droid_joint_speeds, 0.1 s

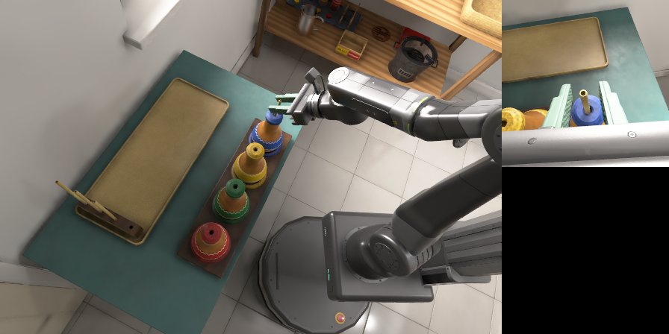R joints 58 19 104 66 23 97, 363 -382 252, 67 -38 -64, -49 -87 0, 32. Torso joints 483. Base. Camera 524 130 991, -11 -39 -91, -99 -1 13

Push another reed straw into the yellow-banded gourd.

[-0.29, 0.04, -0.27, -0.55, -0.03, 0.73, 0.71, 0.000, 0.000, 0.000, 0.00]
